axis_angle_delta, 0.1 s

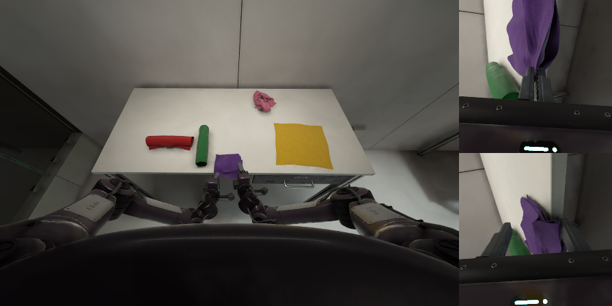R 466 -51 909, 88 13 -46, -47 0 -88, 71. L 450 61 891, 88 -12 -46, -47 0 -89, 4. Base. Head 0 58. Camera 122 0 1641, 53 0 -85, 0 -100 0

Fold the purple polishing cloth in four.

right position: 0.3 0.0 0.0
left position: 0.2 0.1 -0.1; rotation: 0.34 0.64 -0.69 0.2; gripper: 0.0
base: 0.0 0.0 0.0
head: 0.0 -0.1
